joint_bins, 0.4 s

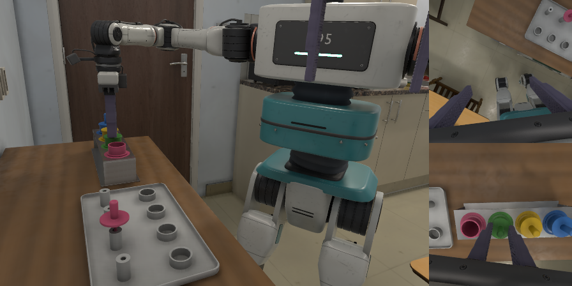R joints 86 105 -85 118 91 -90 56, 284 -501 114, 0 0 -100, -69 -73 1, 34. L joints 128 33 -93 107 126 -98 75, 355 112 327, 0 0 -100, 0 -100 0, 128. Torso joints 343. Base. Camera 848 163 367, -82 -48 -32, -52 85 5

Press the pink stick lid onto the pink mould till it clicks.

134 107 152 127 140 100 149 68 128 128 128 128 128 128 128 255 128 128 128 128
